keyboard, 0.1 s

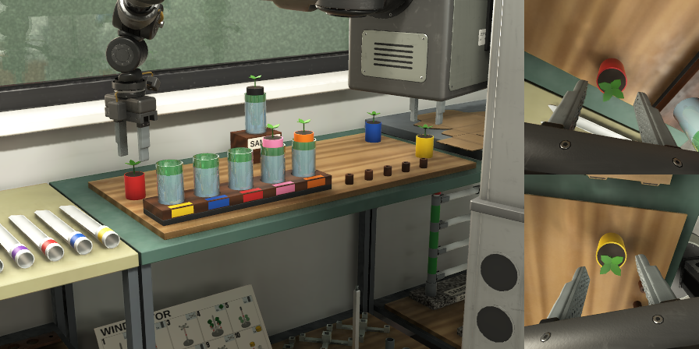R 400 405 1829, 0 100 0, 79 0 -61, 56. L -273 405 1529, 0 100 0, 77 1 -64, 56. Base. Camera 518, 0 29 96, 100 1 0

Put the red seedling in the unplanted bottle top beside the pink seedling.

R> f3 L> f2
